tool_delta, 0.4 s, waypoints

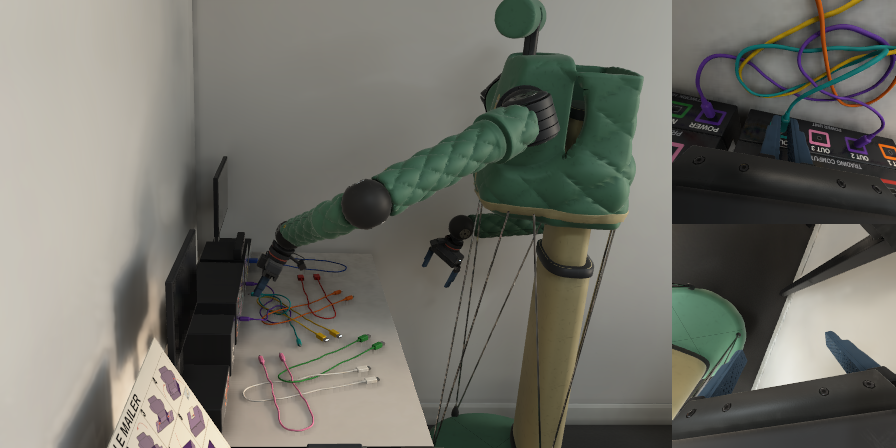R 404 894 2238, -31 93 19, -61 -34 72, 110. L -204 831 1878, -45 89 -3, 7 0 -100, 11. Base. Camera 889, 1 31 95, 100 -4 0

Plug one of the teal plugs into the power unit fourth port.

R500500499 L487500522500499500489
